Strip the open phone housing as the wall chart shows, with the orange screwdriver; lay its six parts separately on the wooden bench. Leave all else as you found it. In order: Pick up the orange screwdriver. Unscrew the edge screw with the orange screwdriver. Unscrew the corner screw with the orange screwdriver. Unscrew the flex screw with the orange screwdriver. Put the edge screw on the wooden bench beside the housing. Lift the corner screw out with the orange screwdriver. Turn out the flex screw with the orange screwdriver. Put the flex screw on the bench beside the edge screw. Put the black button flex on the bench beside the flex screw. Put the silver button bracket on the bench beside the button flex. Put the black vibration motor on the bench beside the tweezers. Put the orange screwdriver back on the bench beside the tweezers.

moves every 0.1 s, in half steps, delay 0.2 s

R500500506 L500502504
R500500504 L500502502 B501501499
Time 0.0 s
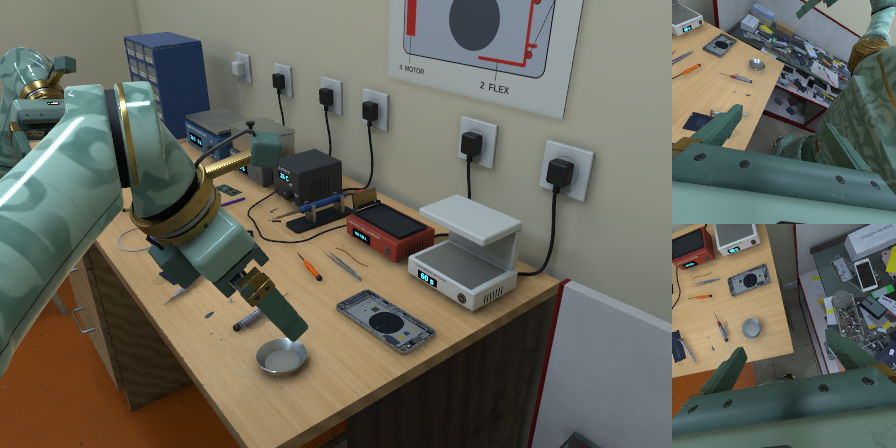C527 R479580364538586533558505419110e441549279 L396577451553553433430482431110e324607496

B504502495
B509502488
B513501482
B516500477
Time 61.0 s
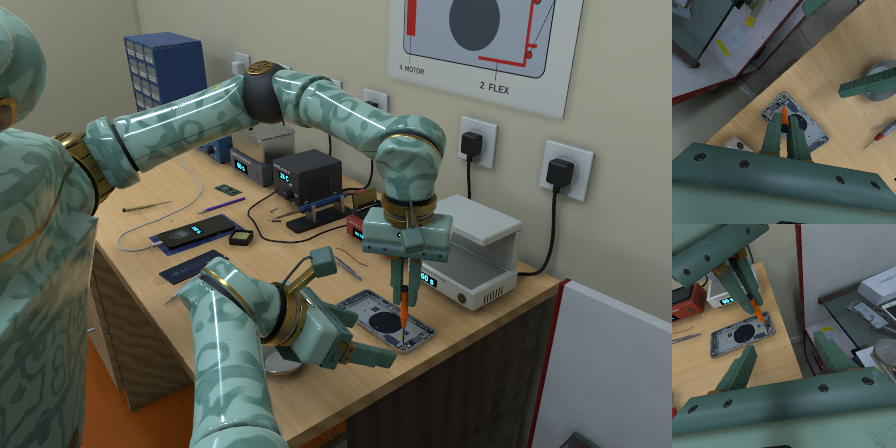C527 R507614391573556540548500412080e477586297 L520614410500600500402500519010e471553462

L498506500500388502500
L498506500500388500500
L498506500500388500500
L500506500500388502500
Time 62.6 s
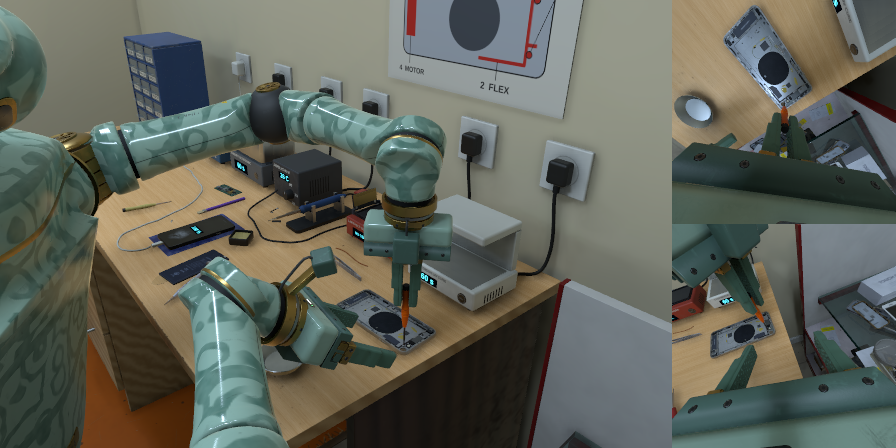C527 R507614391573556540548500412080e477586297 L521614409500600500600500491010e473561463

L500504500500398500500
L500504500500416500500
L500502500498444500500
L500502500498472500500
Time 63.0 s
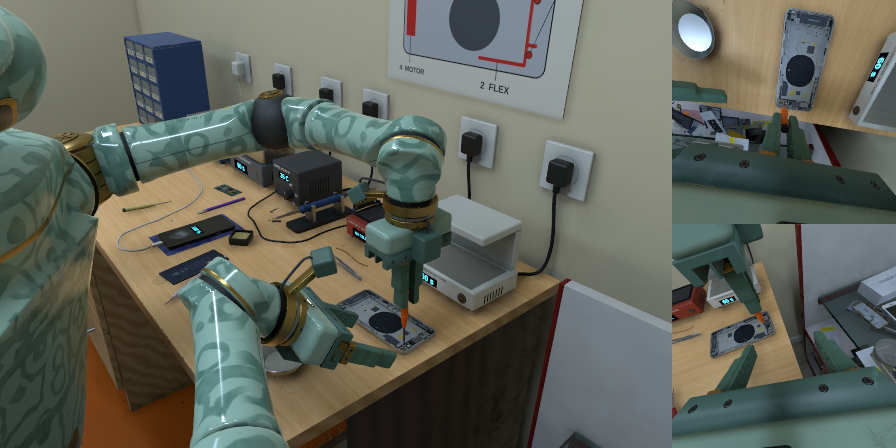C527 R507614391573556540548500412080e477586297 L521614409500600500578500563010e474564463

hold
hold
hold
hold
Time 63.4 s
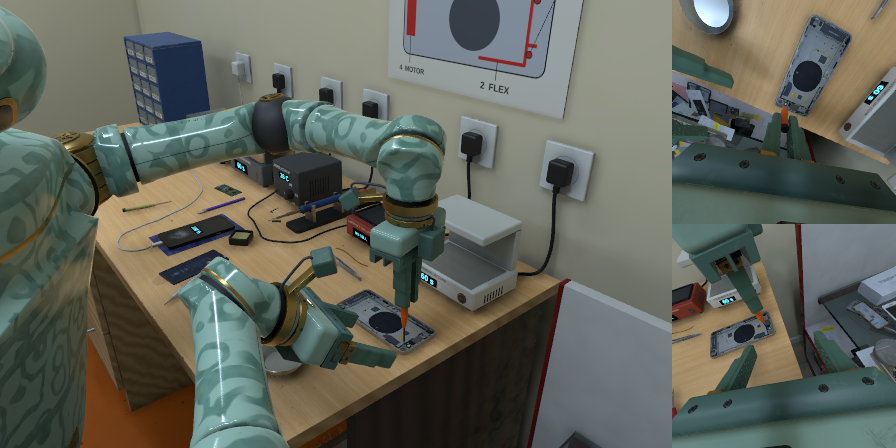C527 R507614391573556540548500412080e477586297 L521614409500600500565500576010e474566463

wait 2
L500492500
L500486500
L500488500500502500500
L498496500500508500500
L498500500500546500500
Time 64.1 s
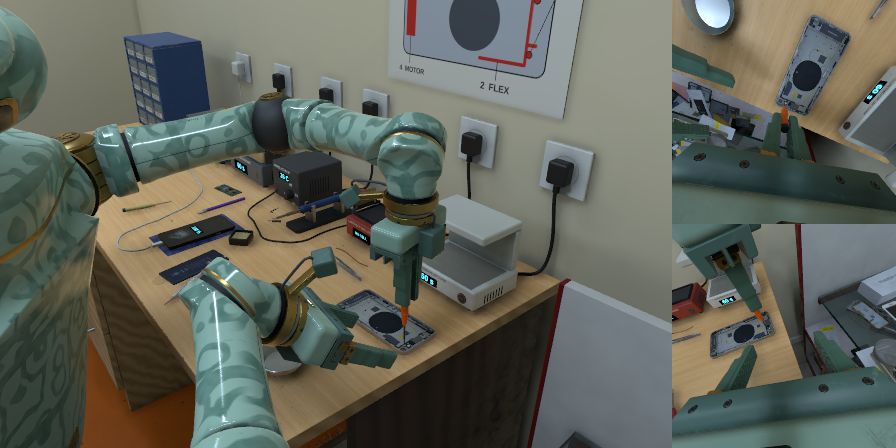C527 R507614391573556540548500412080e477586297 L521613409500600499565500576010e474565463

L498498500500586500500
L500498500502608500500
L500498500500612500500
L502498500500614500500
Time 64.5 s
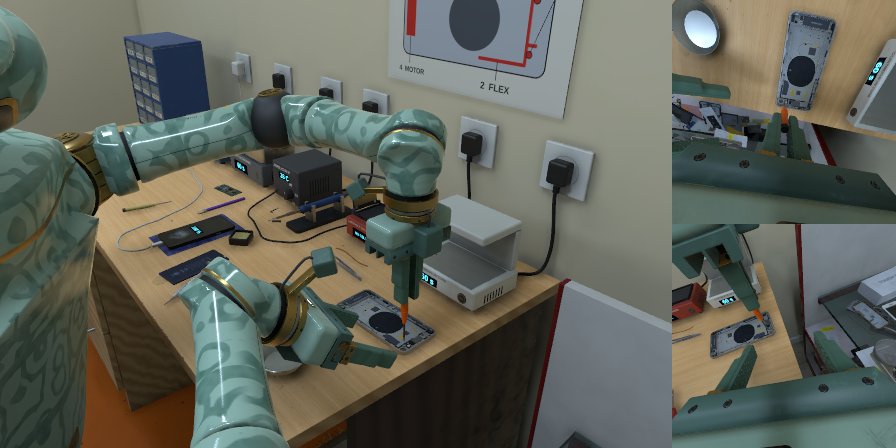C527 R507614391573556540548500412080e477586297 L521612409500600499585500552010e473563463

L502498504500614500500
L504498506500612500500
L504498506500612500500
L506496508500612498500
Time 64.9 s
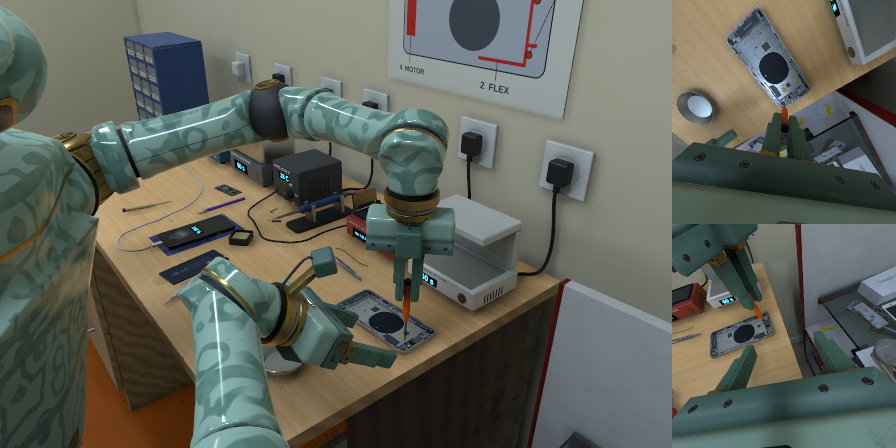C527 R507614391573556540548500412080e477586297 L521612409500600500597500474010e473560463

L508496507500612498500
L511498509500612500500
L511498509500612500500
L511500511500612500500
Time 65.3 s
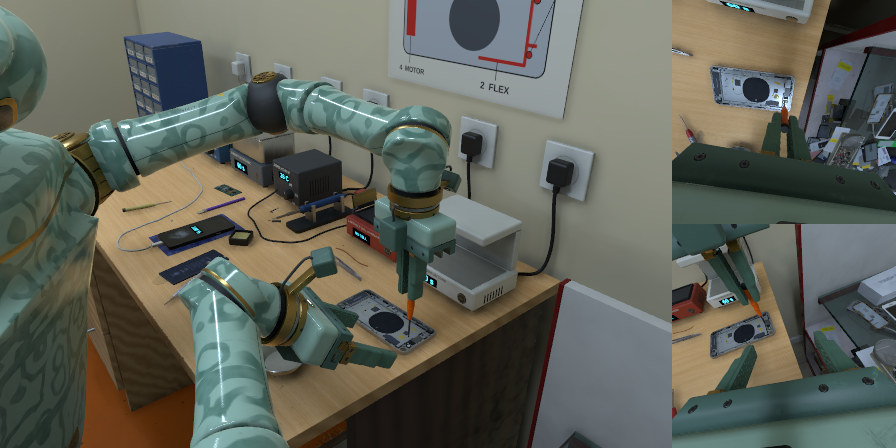C527 R507614391573556540548500412080e477586297 L522611411500600500547500412010e472557463

L511500511500612500500
L511502511500610500500
L511504509500612500500
L511504509500614500500
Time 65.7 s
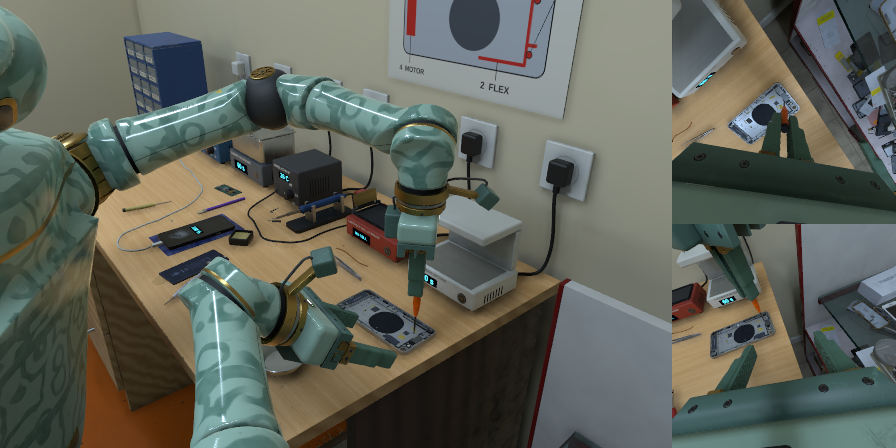C527 R507614391573556540548500412080e477586297 L525611413500600500468500405010e472555462

L508504507500614500500
L506504506498612500500
L506502506500612500500
L506500504500612500500
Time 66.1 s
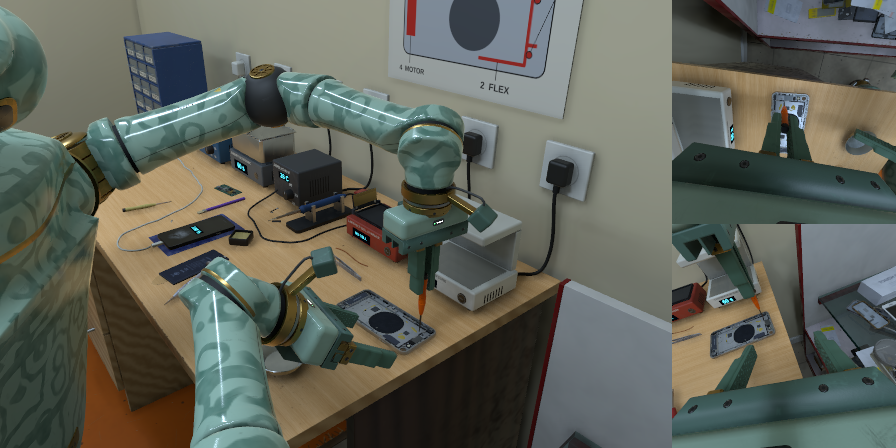C527 R507614391573556540548500412080e477586297 L527612415500600500409500458010e472554461

L504500502500612500500
L502500500500614500500
L500500500500612500500
L500500500500612500500
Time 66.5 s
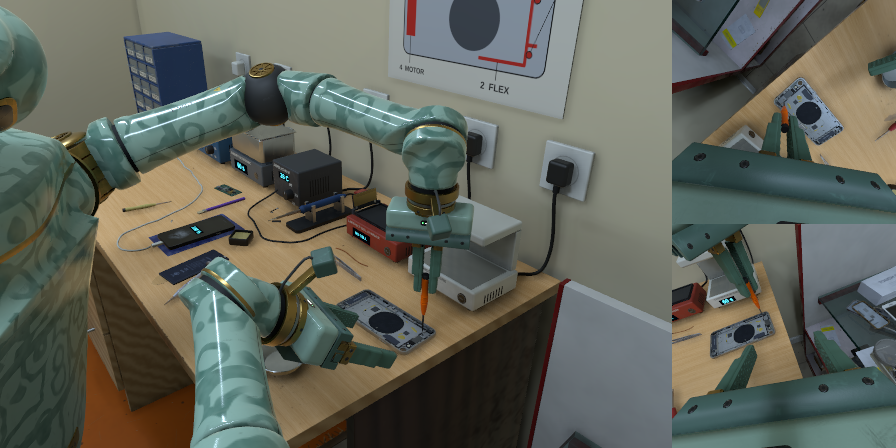C527 R507614391573556540548500412080e477586297 L528613416500600500407500537010e472553460

L500500500500610500500
L500500500500594500500
L500498498500572500500
L498498498500542500500
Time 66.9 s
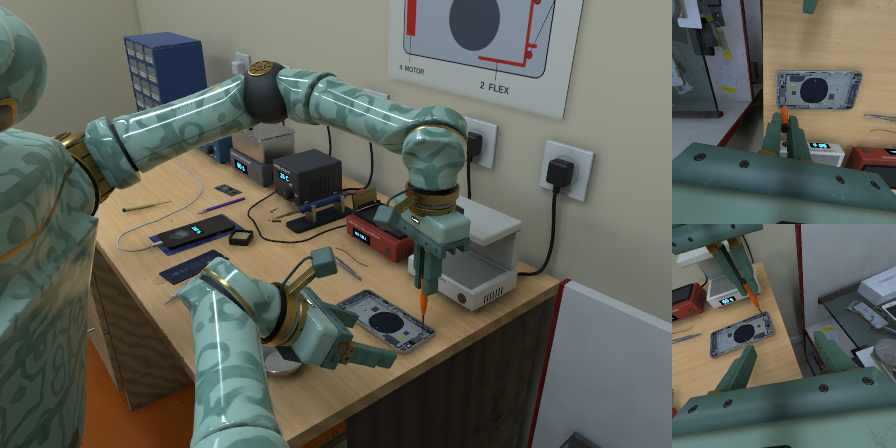C527 R507614391573556540548500412080e477586297 L529613416500600500463500593010e472552460

hold
hold
hold
hold
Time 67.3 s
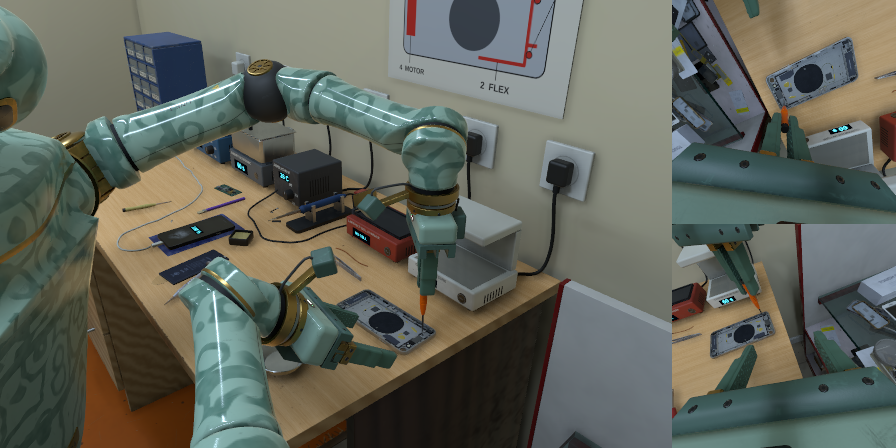C527 R507614391573556540548500412080e477586297 L528613415500600500496500600010e472552460

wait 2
L500500502
L500502502
L500504502500476500500
L500504500500436500500
L500504500500406500500
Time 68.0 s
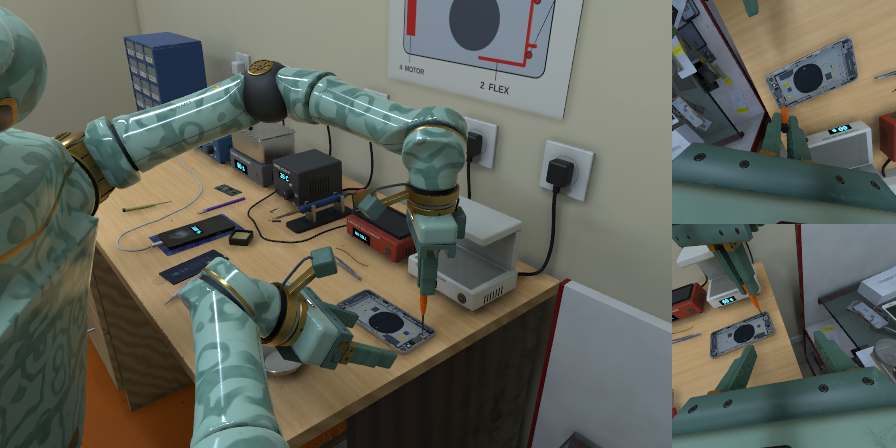C527 R507614391573556540548500412080e477586297 L529613416500600500494500600010e472552460

L498504500500394500500
L498502502500392500500
L498504502500392500500
L498504500500392500500
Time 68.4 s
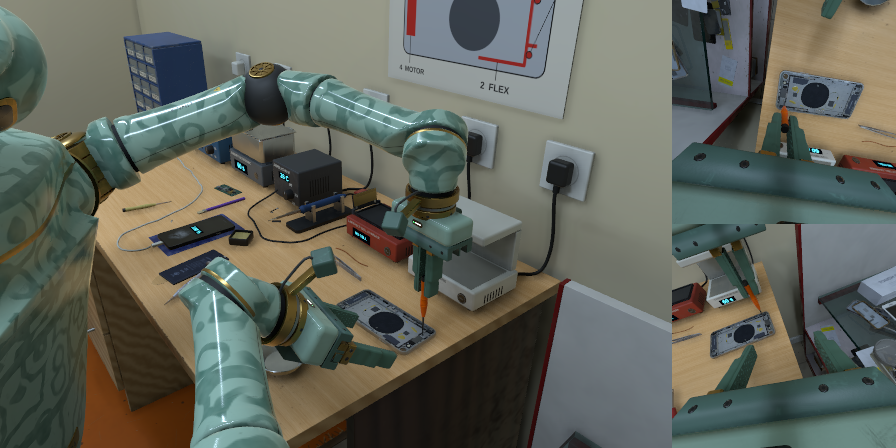C527 R507614391573556540548500412080e477586297 L528614416500600500434500575010e472553460

L498504500500392500500
L498504500500392500500
L500504500500392500500
L500506500500392500500
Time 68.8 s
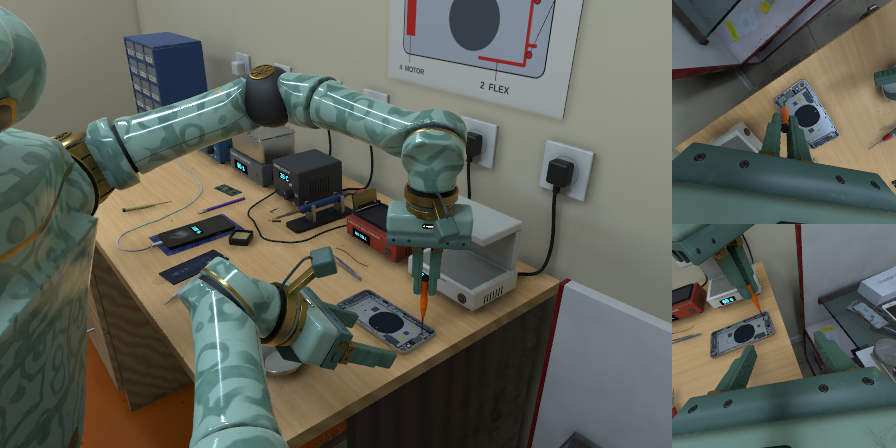C527 R507614391573556540548500412080e477586297 L528614416499600500400499507010e472554461

L500506500502392498500
L500504500502392498500
L500506500500394500500
L500506500500394500500
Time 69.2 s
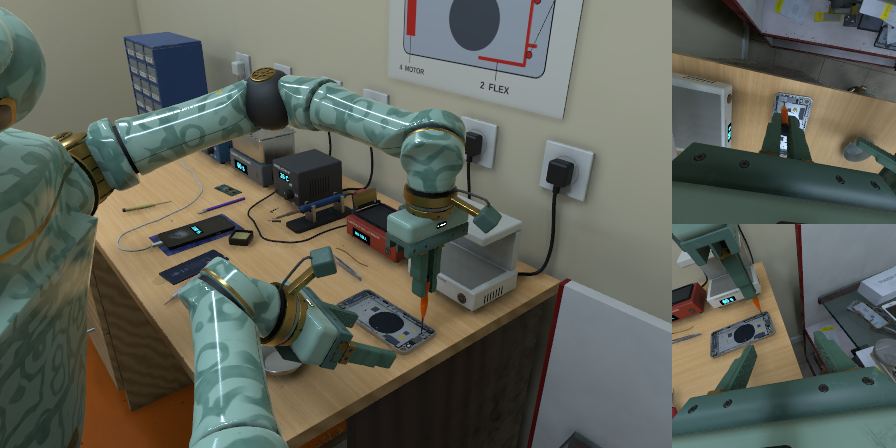C527 R507614391573556540548500412080e477586297 L528614416500600500425500434010e472555461

L500504500502392500500
L502504500502392500500
L502506500500392500500
L502506500500392498500
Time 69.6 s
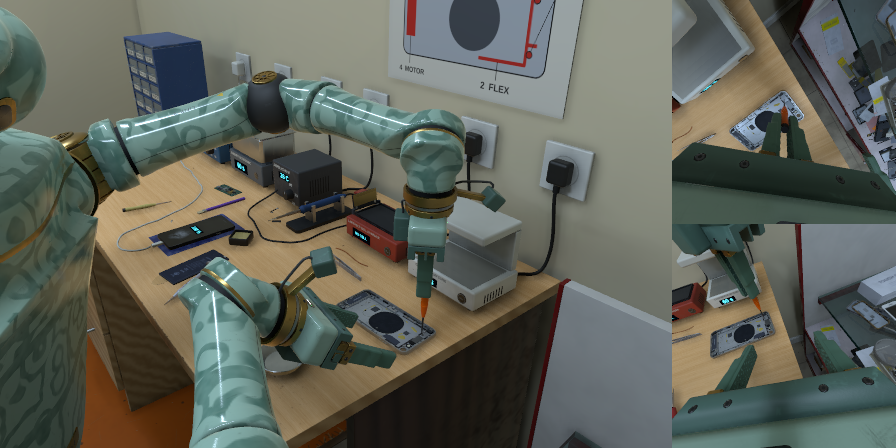C527 R507614391573556540548500412080e477586297 L528614415499600500492500400010e473557462

L502504500502392500500
L502504500502394500500
L500504500502394500500
L500504500500392500500
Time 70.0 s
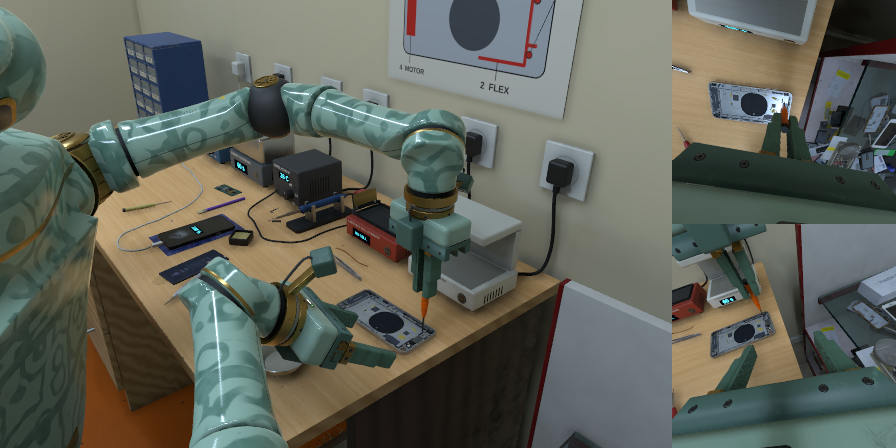C527 R507614391573556540548500412080e477586297 L528614415499600500564500423010e473558462

L502504502500392500500
L502502502500392500500
L502502502500392500500
L500504502500392500500
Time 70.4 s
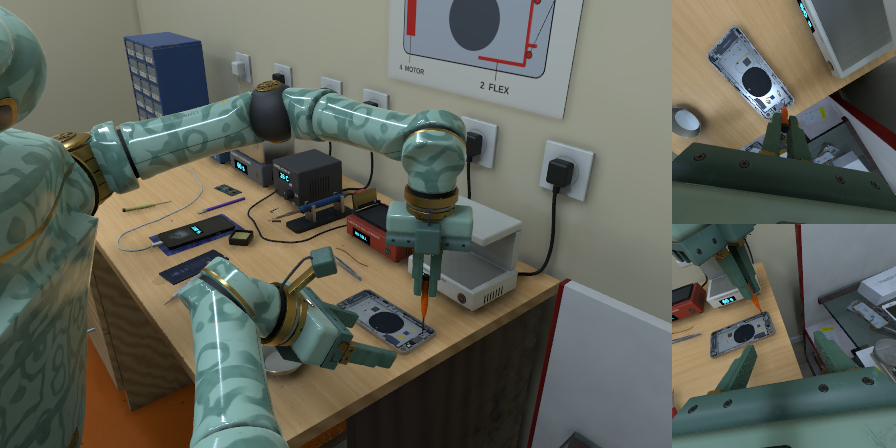C527 R507614391573556540548500412080e477586297 L528614415500600500600500491010e473560462

L500504500500392500500
L500502500500402500500
L500502500500420502500
L500502502500446500500
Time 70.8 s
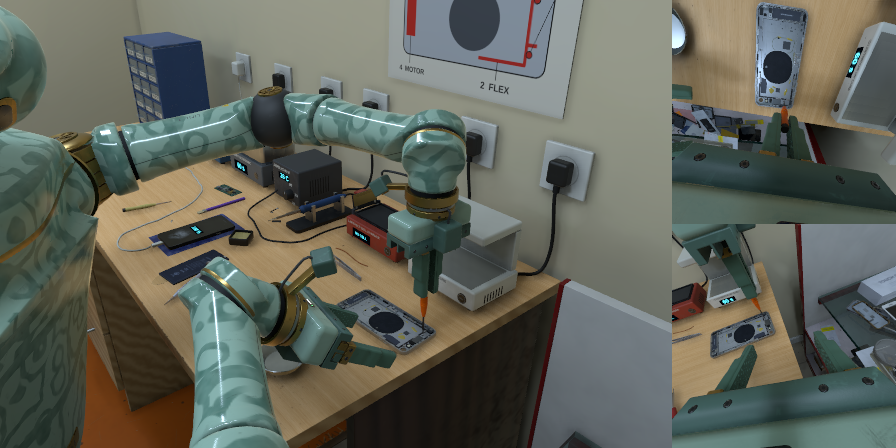C527 R507614391573556540548500412080e477586297 L528614415500600500578500563010e474563462

L500502500500474500500
hold
L500502500
hold
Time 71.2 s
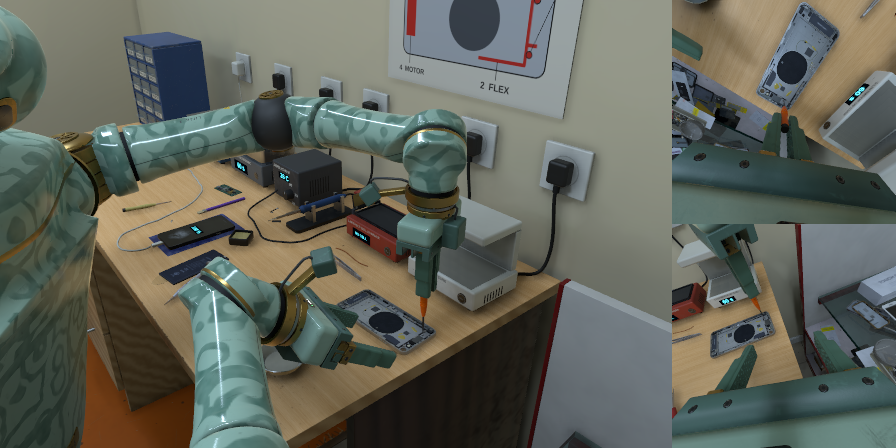C527 R507614391573556540548500412080e477586297 L529614416500600500553500585010e474564462

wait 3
L500498500500500500500
L500496500500508500500
L500494500500546500500
L498496498500586500500
L498498498500608500500
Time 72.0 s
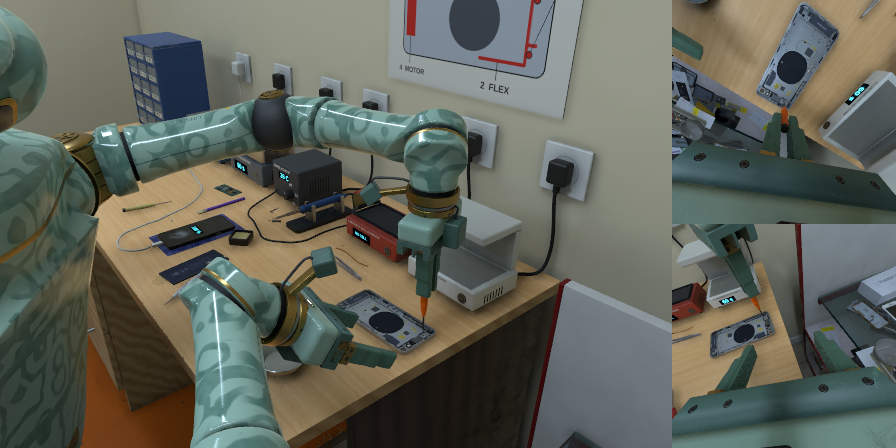C527 R507614391573556540548500412080e477586297 L529614416500600500554500584010e474564462

L498500498500612500500
L498500500500614500500
L498498500500614500500
L498498500500614500500
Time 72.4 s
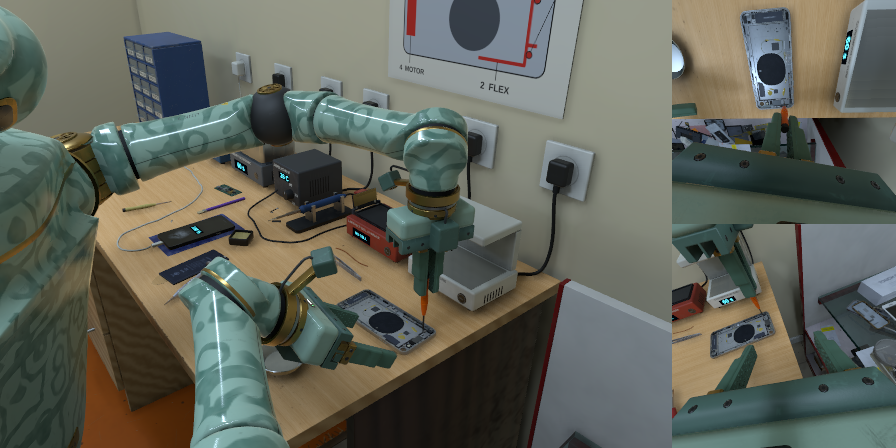C527 R507614391573556540548500412080e477586297 L528614415500600500596500529010e474561462

L498498500500612500500
L498498500500612498500
L498498500500612500500
L498498502500612500500
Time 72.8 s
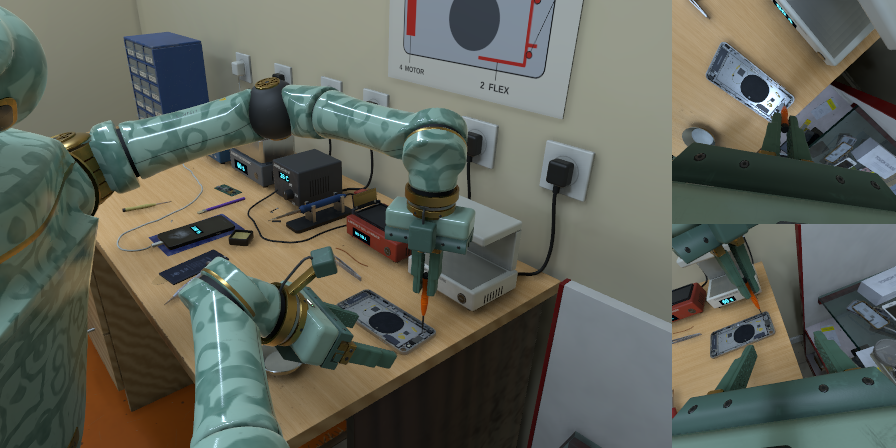C527 R507614391573556540548500412080e477586297 L528613415499600500587501450010e473559462

L500498500500614500500
L500498502500612500500
L498498500500610500500
L498498502500612500500
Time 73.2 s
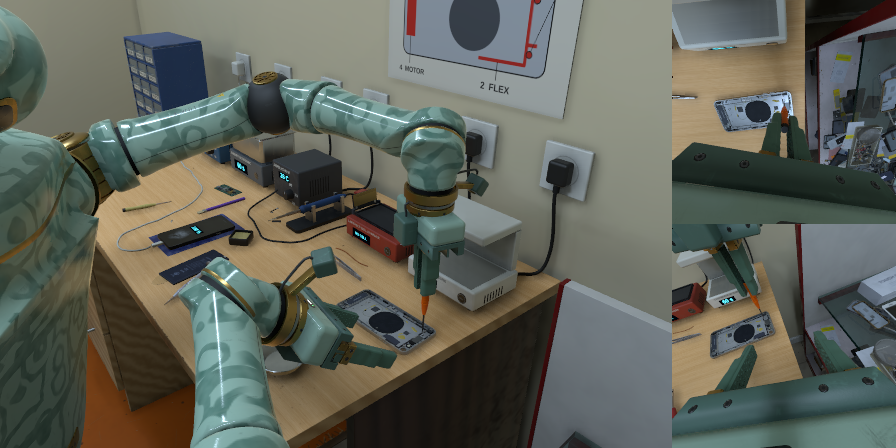C527 R507614391573556540548500412080e477586297 L528613416500600500523500403010e473557462

L500498502498612500500
L500498502500612500500
L500500500500612500500
L500500500500612500500
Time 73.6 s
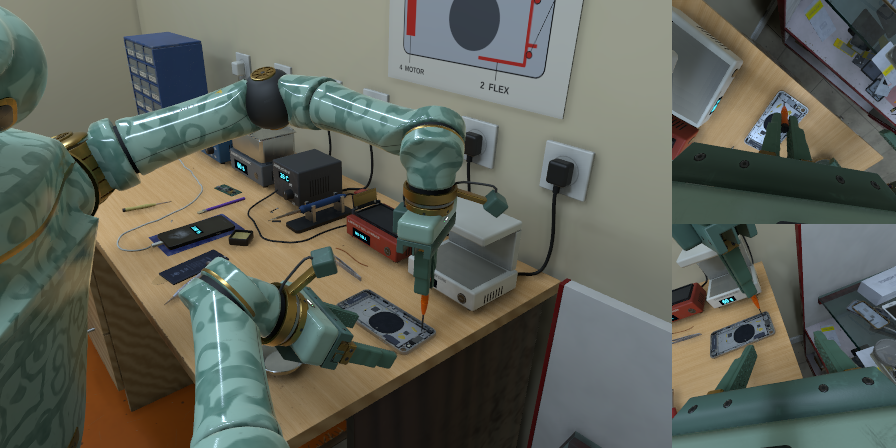C527 R507614391573556540548500412080e477586297 L528613416500600500445500416010e472555461

L500500500500612500500
L500498500500612500500
L502498500500614500500
L502498500500614500500
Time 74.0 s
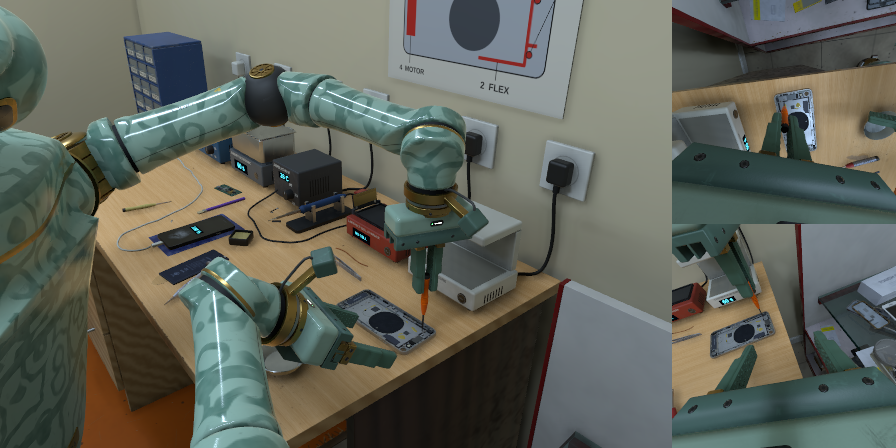C527 R507614391573556540548500412080e477586297 L528613416500600500402500482010e472554461

L500500500500612500500
L500500500500612500500
L500500500500610500500
L500500498500596500500
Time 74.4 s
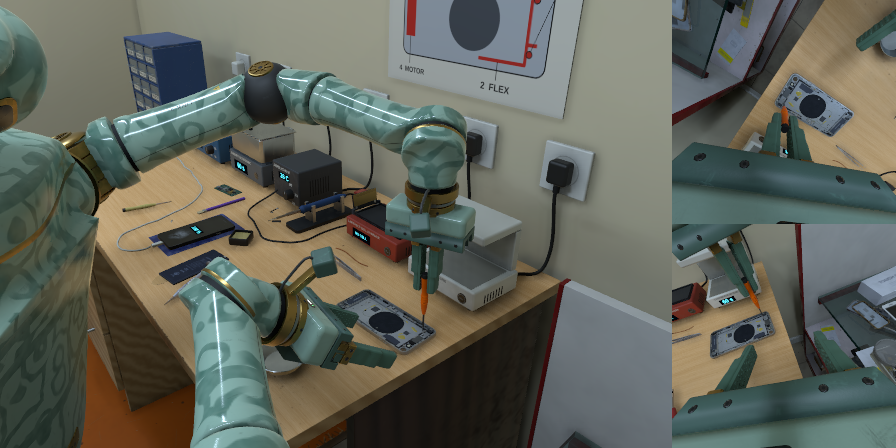C527 R507614391573556540548500412080e477586297 L528613416500600500420500559010e472552461

L500498498500572500500
L500498500502542500500
hold
L500500500500502500500
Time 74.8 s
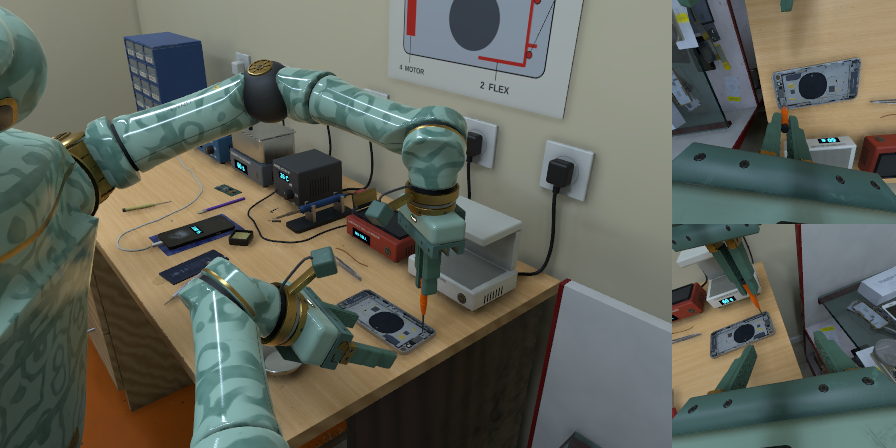C527 R507614391573556540548500412080e477586297 L529613416500600499475501597010e472552460

hold
hold
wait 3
L498502500
L498504500500476500500
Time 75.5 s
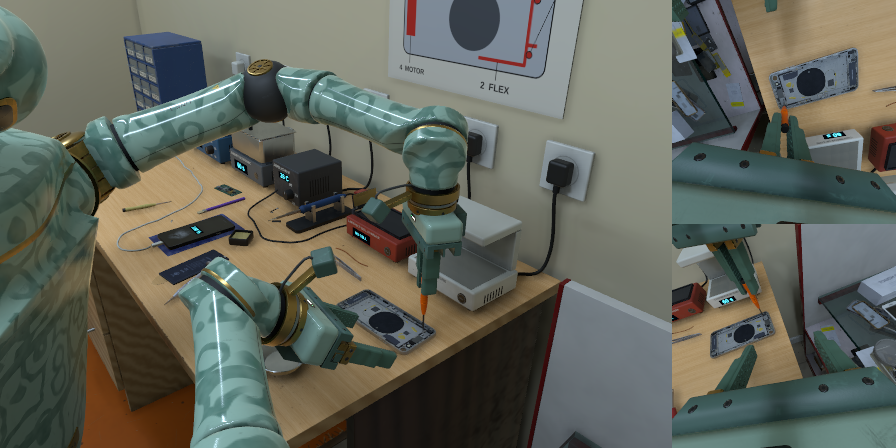C527 R507614391573556540548500412080e477586297 L529613416500600500482500598010e472552460

L498504502500432500500
L498502502500400500500
L498504500500390500500
L498504500500388500500
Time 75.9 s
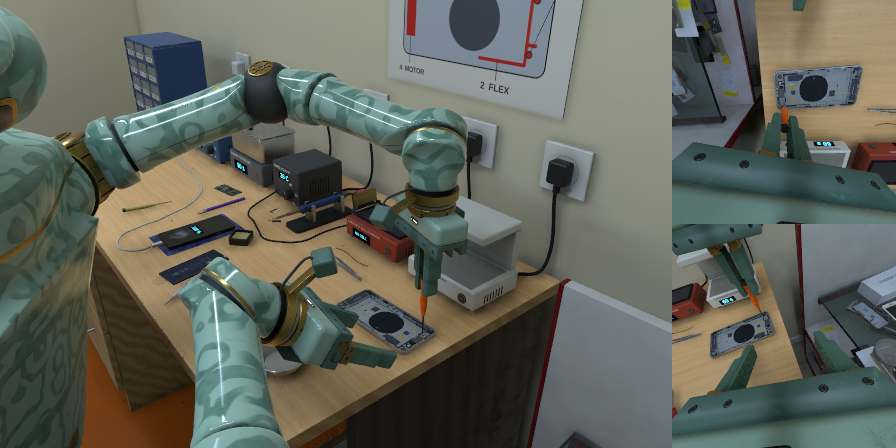C527 R507614391573556540548500412080e477586297 L528614416500600500452500588010e472552460

L498504500500386500500
L498506500500386500500
L498508500500388500500
L500506500500388500500
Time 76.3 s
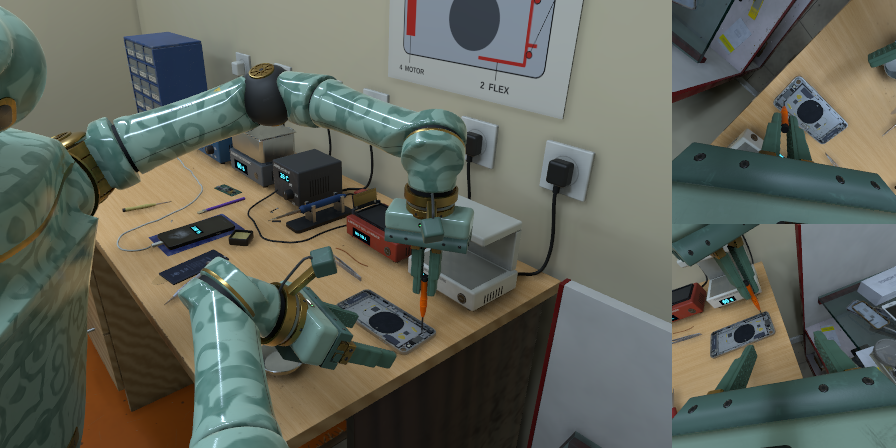C527 R507614391573556540548500412080e477586297 L528614416500600500403500526010e472553461

L500506500500388500500
L500506500500388500500
L498506500502386500500
L500506500502388500500
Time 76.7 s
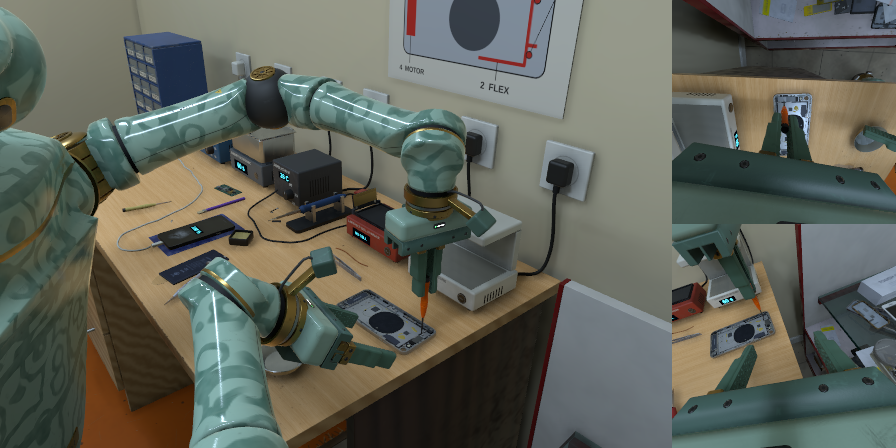C527 R507614391573556540548500412080e477586297 L528614416499600499415499447010e472555461

L500506500502388500500
L500506502500388500500
L500504502500386500500
L500506502500386502500
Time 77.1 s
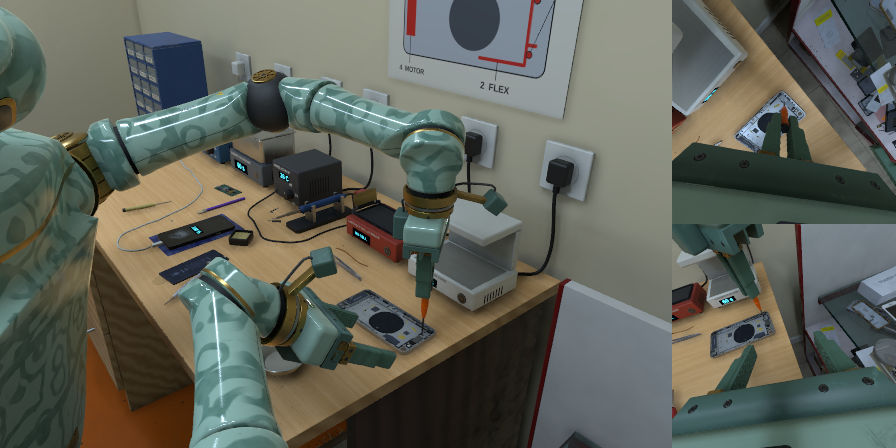C527 R507614391573556540548500412080e477586297 L528614415500600500480500402010e473556462

L500506500502388502500
L500504500502388502500
L500504500502388502500
L500504502500388502500
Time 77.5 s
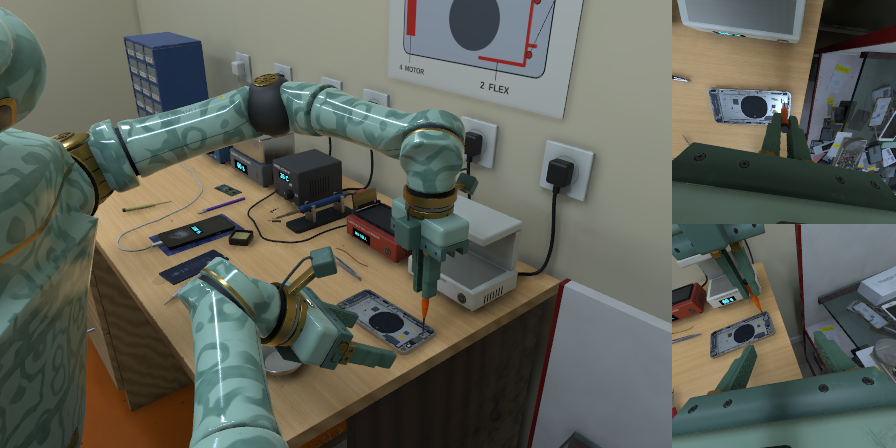C527 R507614391573556540548500412080e477586297 L528614415500600499558499418010e473558462

L500504502500388502500
L500504502500388502500
L500502500500386502500
L500502500500386500500
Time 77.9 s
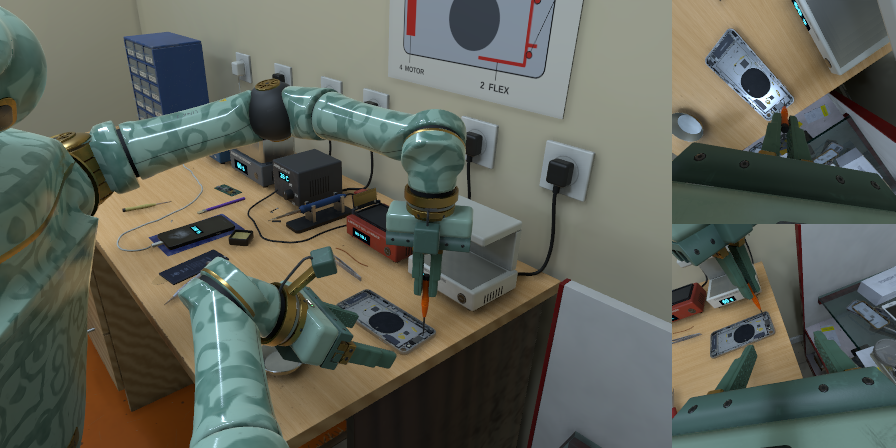C527 R507614391573556540548500412080e477586297 L528614415500600499599500485010e473560462

L500502502500388500500
L500502502500398502500
L500502502500414502500
L498502500500442500500
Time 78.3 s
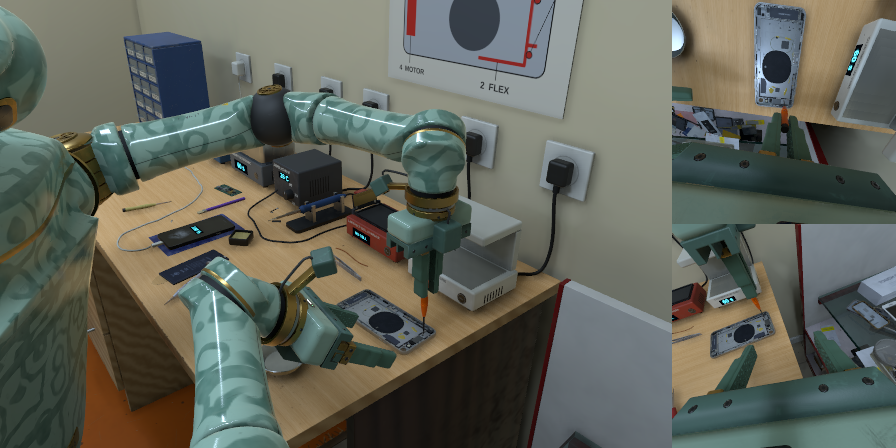C527 R507614391573556540548500412080e477586297 L529614415500600500578500562010e474562462

L498502500500472500500
hold
hold
hold
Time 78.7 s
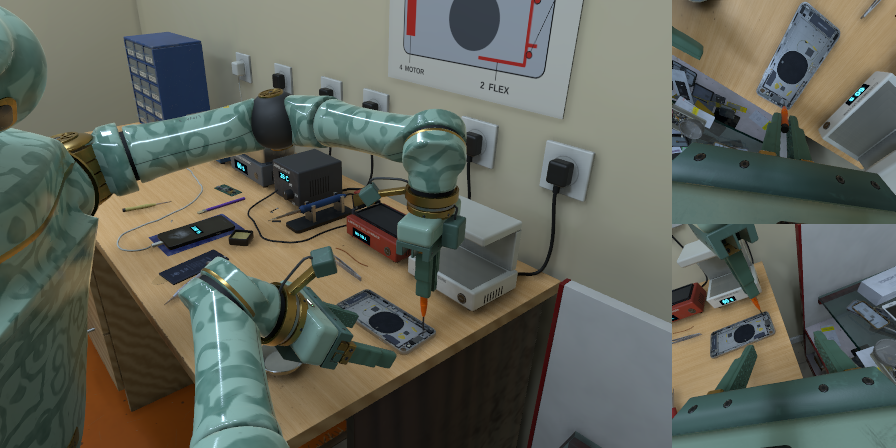C527 R507614391573556540548500412080e477586297 L529614416500600500552500585010e474564462

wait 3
L500498500
L500496500500508500500
L500496500500546500500
L498496500500588500500
L498498498500610500500
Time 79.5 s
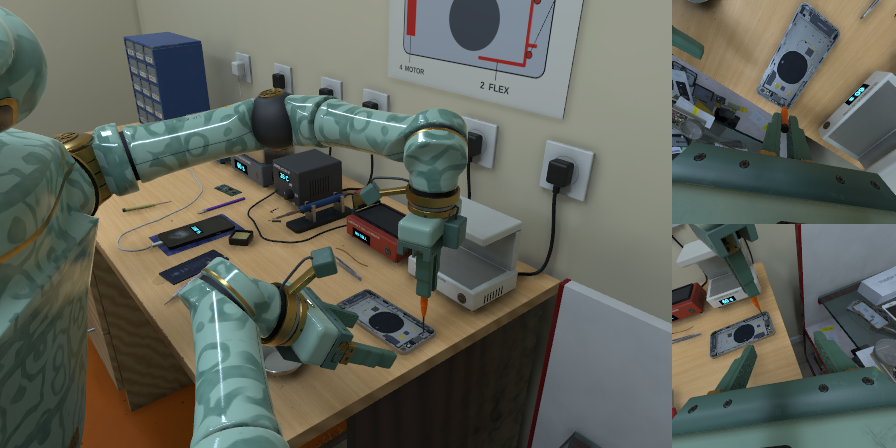C527 R507614391573556540548500412080e477586297 L529614416500600500554500584010e474563462

L498498498500614500500
L498500500500614500500
L500498500500614500500
L498498500500612500500
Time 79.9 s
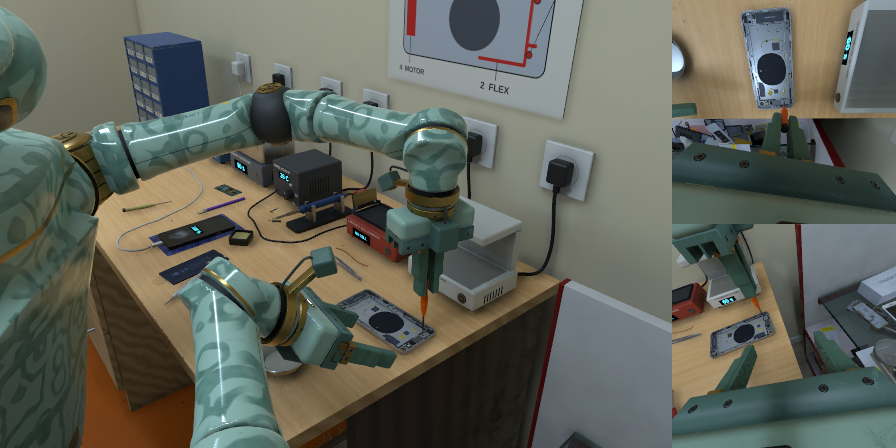C527 R507614391573556540548500412080e477586297 L528613415500600500596500530010e473561462

L498498500500612500500
L498498500500612498500
L498498500500612500500
L498498500500614500500
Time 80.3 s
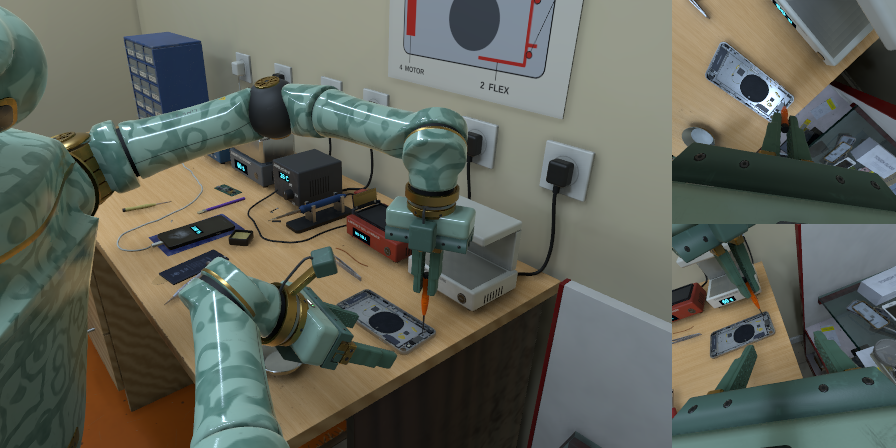C527 R507614391573556540548500412080e477586297 L528613415500600500587500450010e473558461

L500498502500612500500
L498498502500614500500
L500500500500614500500
L498500500500614500500
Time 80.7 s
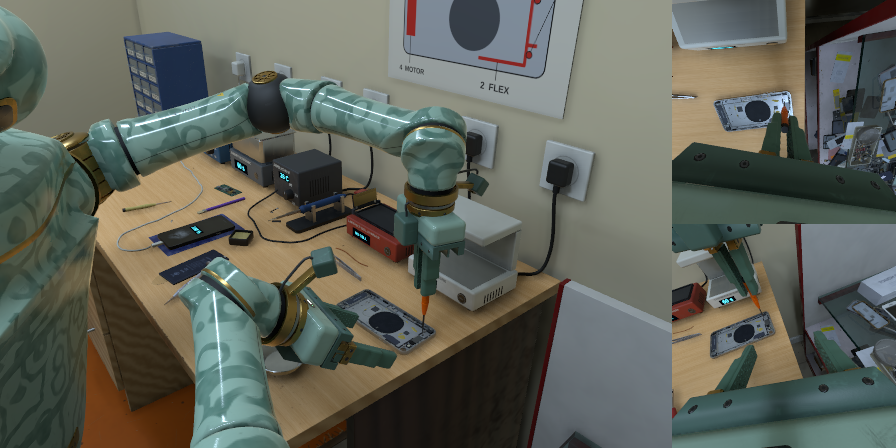C527 R507614391573556540548500412080e477586297 L528613416500600500523500403010e473556461

L500498500500612500500
L500498502500612500500
L500498500498612500500
L498500500500614500500
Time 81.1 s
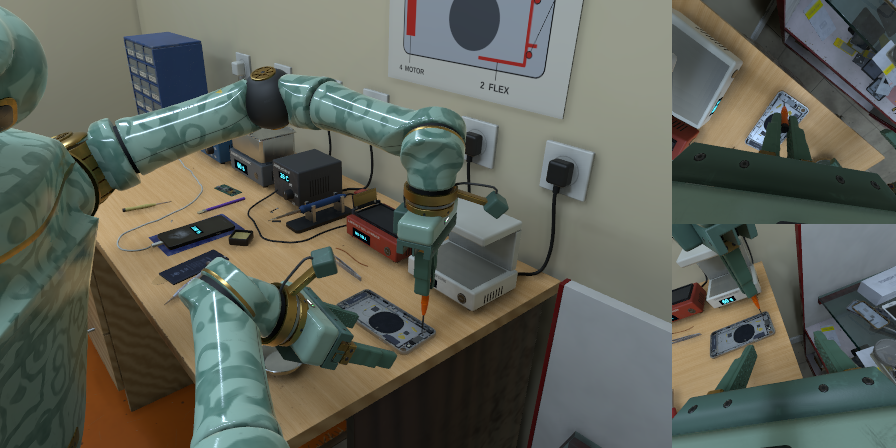C527 R507614391573556540548500412080e477586297 L528613416500600500444500417010e472555461

L500500500500614500500
L500500500500614500500
L500498500500614500500
L500498500500612500500
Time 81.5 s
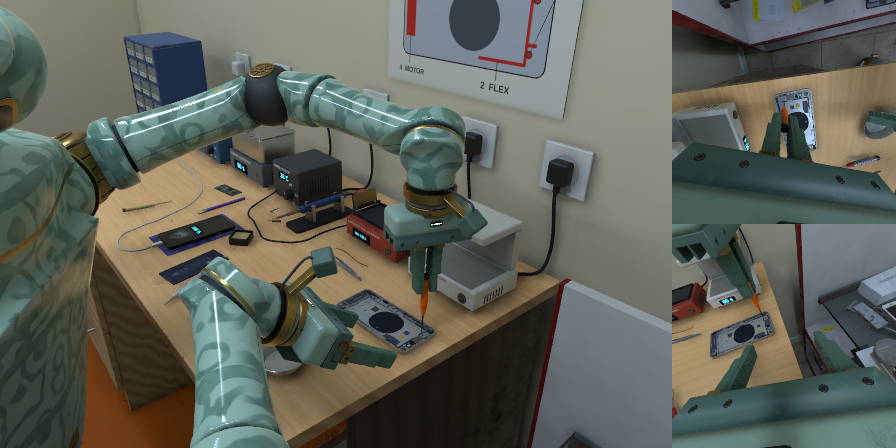C527 R507614391573556540548500412080e477586297 L528613416500600500401500483010e472553461

L500498500500612500500
L500500500500614500500
L500500500500610500500
L500500500500594500500
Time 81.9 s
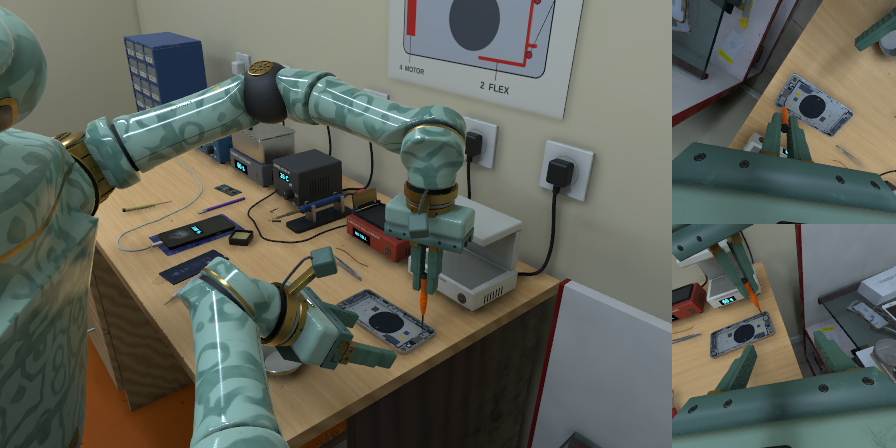C527 R507614391573556540548500412080e477586297 L528613416500600500420500561010e472552461

L500500500500574500500
L500498500502542500500
L500498500502516500500
hold
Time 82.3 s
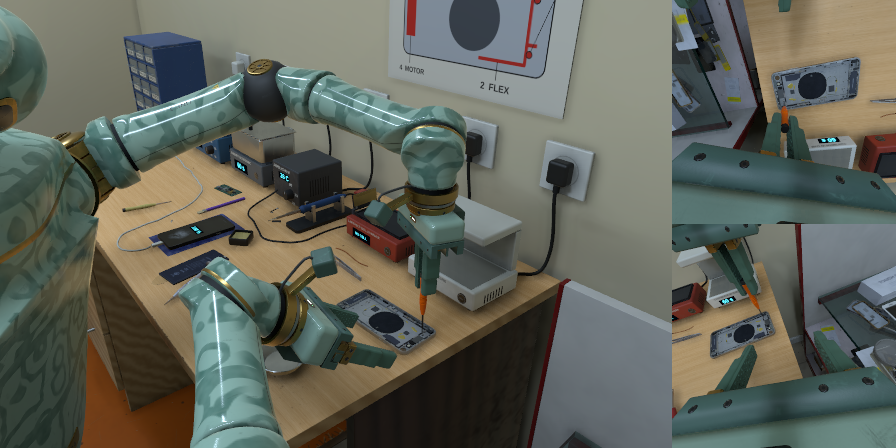C527 R507614391573556540548500412080e477586297 L528613416500600499477501597010e472552460

L498500500
hold
hold
hold
hold
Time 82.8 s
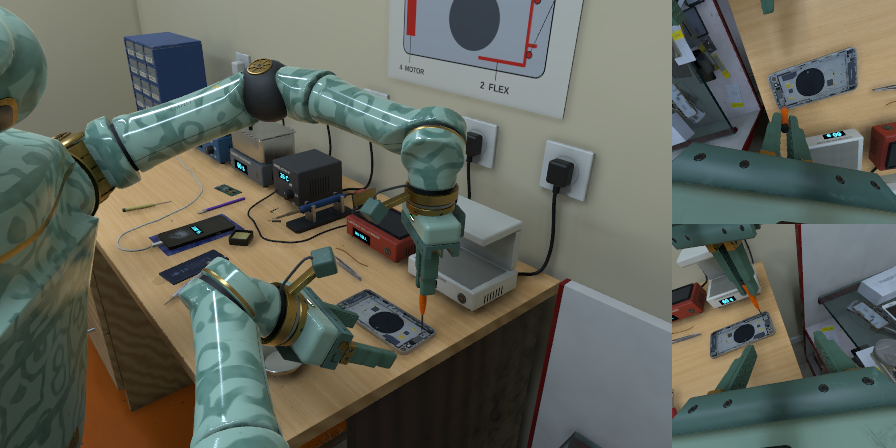C527 R507614391573556540548500412080e477586297 L528613416500600500483500599010e472551460

hold
L500498502
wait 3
L498502500
L500502500
L500504500500476500500
L500504500500432500500
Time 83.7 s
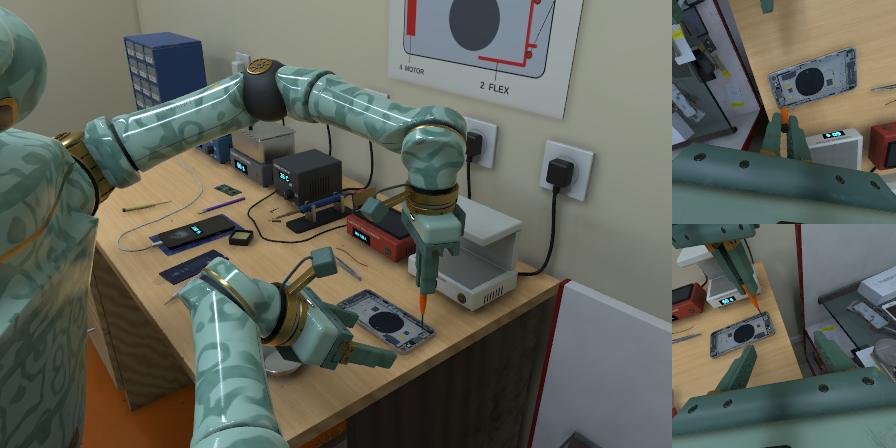C527 R507614391573556540548500412080e477586297 L528613416500600500483500599010e472551460

L498504500498400500500
L498504500498388500500
L498504500500386500500
L500504500500388500500
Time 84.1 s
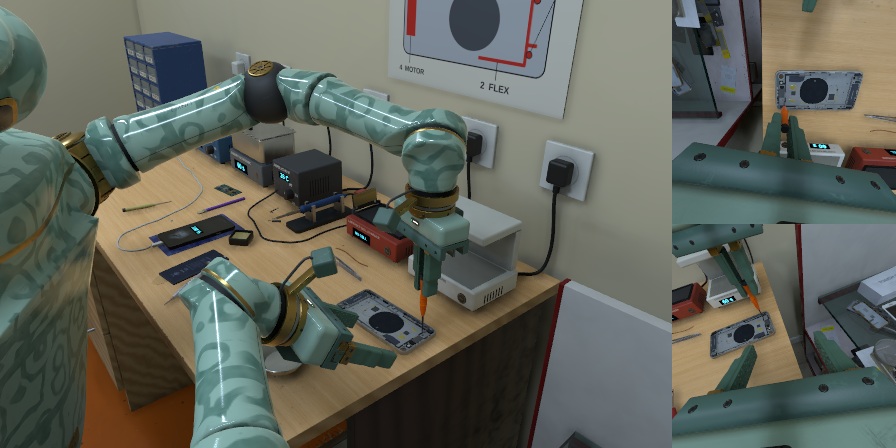C527 R507614391573556540548500412080e477586297 L528614416500600500445500584010e472552460

L500504500500388500500
L500506500500386500500
L498508500500388500500
L498506500500388500500
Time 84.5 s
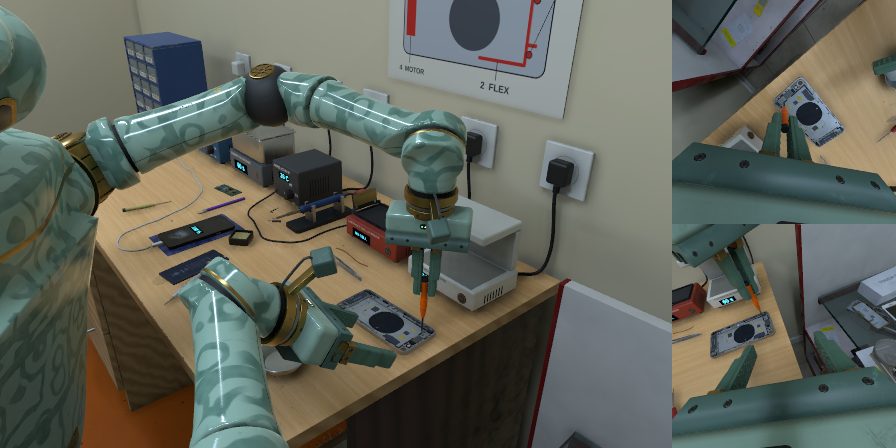C527 R507614391573556540548500412080e477586297 L528614416500600500401500517010e472554461

L500506500500388500500
L500506500500386500500
L500506498500386500500
L500506500500388500500
